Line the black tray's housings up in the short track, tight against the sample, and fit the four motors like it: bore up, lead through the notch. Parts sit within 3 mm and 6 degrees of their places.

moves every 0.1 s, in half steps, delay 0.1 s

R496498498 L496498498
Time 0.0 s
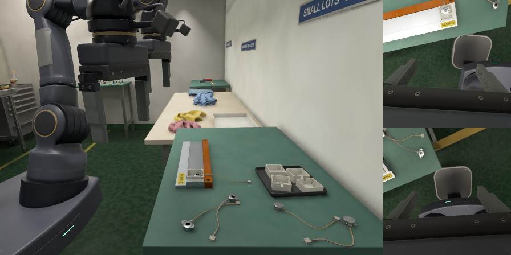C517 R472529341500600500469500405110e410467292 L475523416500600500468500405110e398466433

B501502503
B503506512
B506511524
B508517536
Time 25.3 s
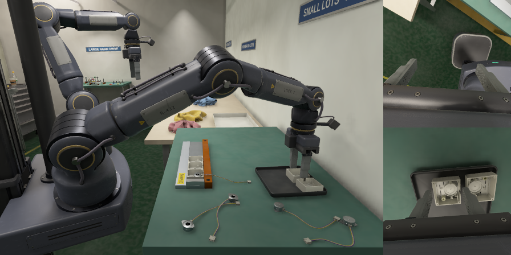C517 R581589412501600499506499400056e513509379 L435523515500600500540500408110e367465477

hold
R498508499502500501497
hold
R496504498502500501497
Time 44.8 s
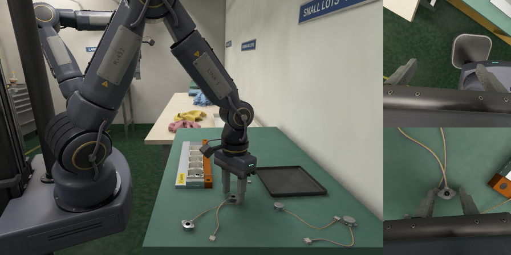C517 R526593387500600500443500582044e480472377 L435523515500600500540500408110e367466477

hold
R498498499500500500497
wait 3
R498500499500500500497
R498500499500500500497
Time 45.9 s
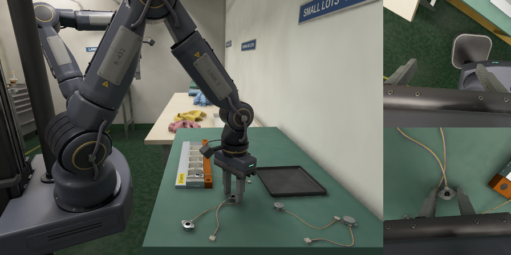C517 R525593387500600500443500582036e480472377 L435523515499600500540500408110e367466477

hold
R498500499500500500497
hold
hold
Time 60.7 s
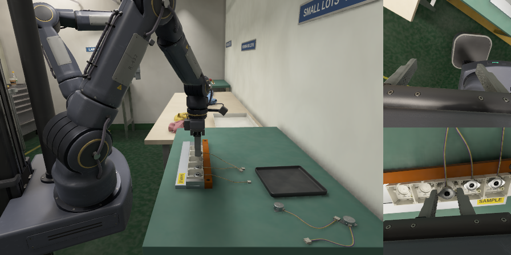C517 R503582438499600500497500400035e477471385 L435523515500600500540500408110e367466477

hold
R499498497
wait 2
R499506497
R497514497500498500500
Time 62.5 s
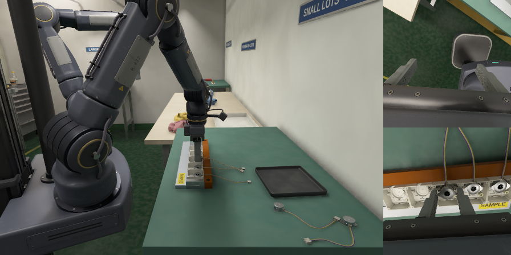C517 R502587437499600500498500400039e479473387 L435523515500600500540500408110e367466477

hold
hold
hold
hold
R499500497500500500475
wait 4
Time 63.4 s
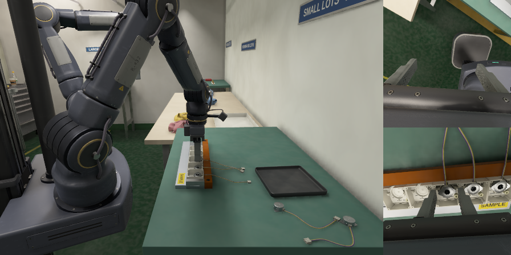C517 R502587437499600500498500400032e479473387 L435523515500600500540500408110e367466477

hold
hold
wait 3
R499504497
R499508497
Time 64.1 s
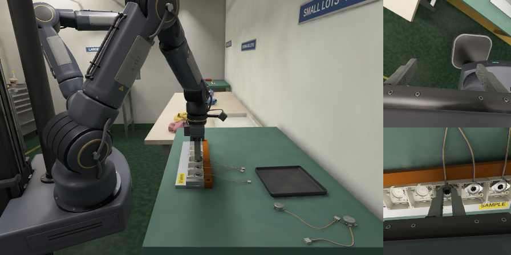C517 R502587437499600500498500400014e479473388 L435523515500600500540500408110e367466477

R499512497
R498512499
hold
hold
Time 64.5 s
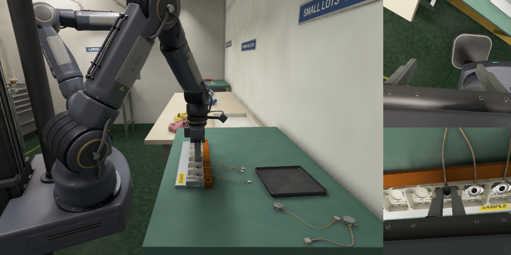C517 R503589437499600500498500400014e480474389 L435523515500600500540500408110e367465477

hold
R497490497
R497478497
R498478499501500498500
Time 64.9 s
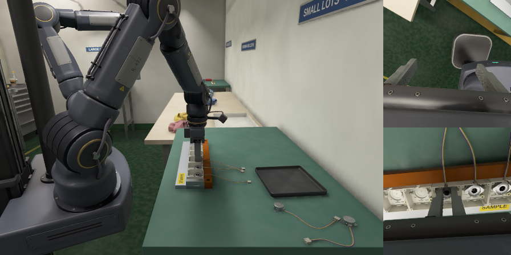C517 R502588437499600500498500400014e479473387 L435523515499600500540500408110e367466477

hold
hold
hold
R499480497500500500523
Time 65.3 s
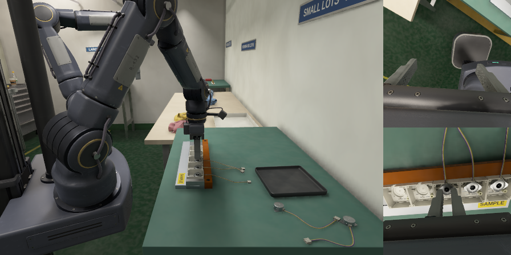C517 R502586437500600500498500400014e478472387 L435523515499600500540500408110e367466477

R504462491500502500500
R526458465500512500500
R551464437500522500500
R568478418500528500500
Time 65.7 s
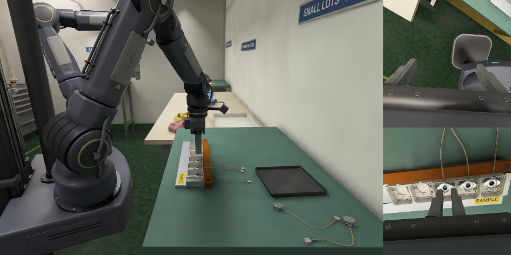C517 R506579433500600500492500400021e476470379 L435523515500600500540500408110e367466477

R574490408500532500500
R576498404500534500500
R576498404500532500500
R575500406500532500500
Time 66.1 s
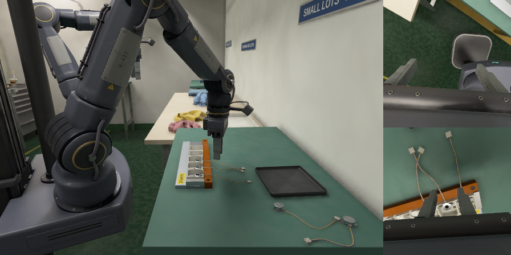C517 R522577413500600500469500405037e478470370 L435523515500600500540500408110e367466477

R576500404500534500500
R576506404498534499500
R574514408499532497500
R569524414501530498500
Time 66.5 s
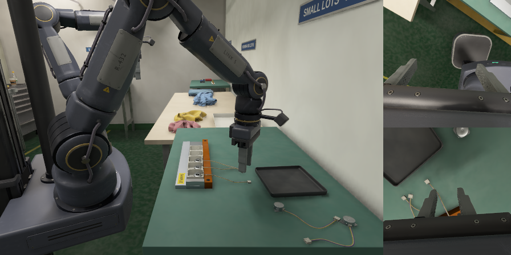C517 R539578393499600500446500416037e484473366 L435523515500600500540500408110e367466477

R565530419500530500500
R548528438498524499500
R533520460498516499500
R514508482
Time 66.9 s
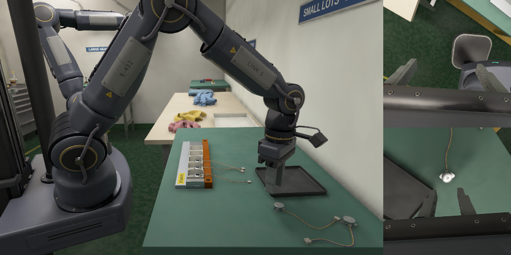C517 R552584378499600500431499428037e491479364 L435523515499600500540500408110e367466476

R502502494501502498500
hold
hold
hold
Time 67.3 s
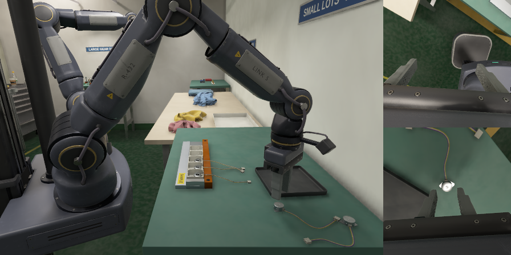C517 R553585376500600500429500429037e491479364 L435523515499600500540500408110e367466476

hold
R497498501
hold
R497498501
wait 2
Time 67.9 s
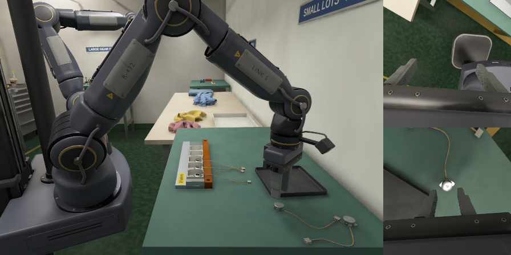C517 R553585377500600500429500429037e491479364 L435523515499600500540500408110e367466476

hold
R498512499
R498526499500498500500e515514496
R498532499
R501528498
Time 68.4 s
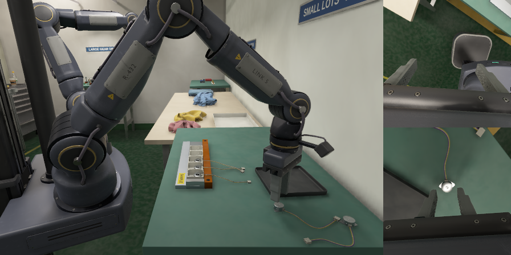C517 R553588377500600500430500429037e494481364 L435523515499600500540500408110e367466477

R498526499
R498520499
R498510499
hold
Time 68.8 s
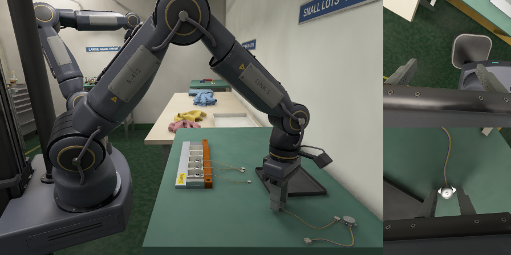C517 R553594377500600500430500429037e496483364 L435523515499600500540500408110e367466476

hold
hold
R498498499500498500497
hold
R498498499500500500500
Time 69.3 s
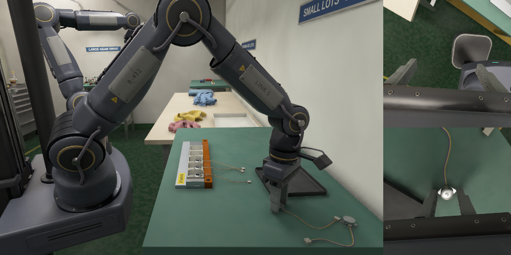C517 R553594377500600500431500428036e496483364 L435523515499600500540500408110e367466476

R498498499500500500497
hold
R500498500500500500497
hold
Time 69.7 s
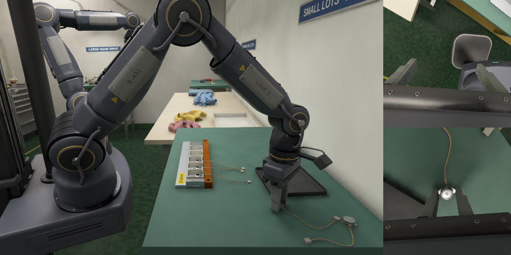C517 R553594377500600500431500428028e496483364 L435523515499600500540500408110e367466476

R498500499500500500497
hold
R498500499500500500497
R498498499
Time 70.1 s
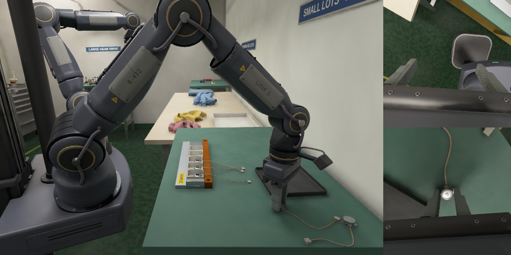C517 R553594377499600500430499428024e496483364 L435523515499600500540500408110e367466476

R498498499500500500497
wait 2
R498480499 L512504492493500497460
R498458504501500498500 L534512482485500494460
R497440518508496497500 L561522470474500489460
R492432538519492497500 L583530459463500484460
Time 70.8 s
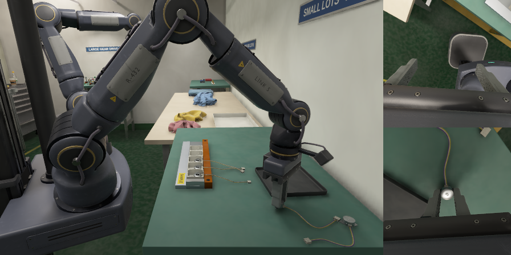C517 R553588377500600501431501428024e492480363 L440525512503600492539492408094e372465480

R488442564534482497500 L594534453459500480460
R484458589546474494500 L599532451457500479473
R481466601553472492500 L602532450457500479500
R478468606555472493500 L602532450455500478500
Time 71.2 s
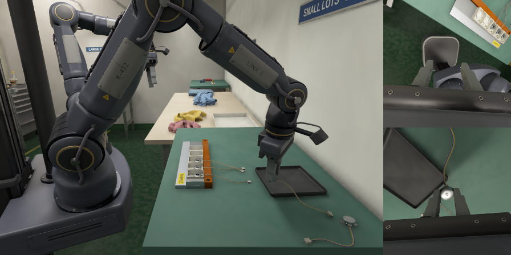C517 R550577393502596528443524422024e487477355 L461532502516591462536459416046e387464489

R478468606558470492500 L602530450455498478500
R476466607558470492500 L604530451454498480500
R476464607558470492500 L604530451455500478500
R475464604558470492500 L600528454455500478500
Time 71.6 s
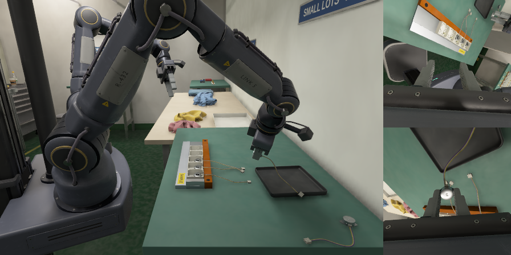C517 R546570416496577564462558428024e491482348 L484539492527570434529429436046e405468499

R473462604558470492500 L603528453455498478500
R474460602558470492500 L603528453455498478500
R474460600558470492500 L600526456455498478500
R473460597557470494500 L599526458455500478500
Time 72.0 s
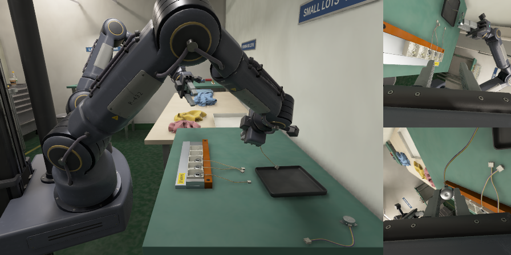C517 R541562438482545588480586452024e502496344 L506545482536540416516408463046e425481510

R472460595555470493500 L595524460457500479500
R472460590553472492500 L590522463459498480500
R475468572544478493500 L566516472467498486500
R481478549532484496500 L543510481478498491500
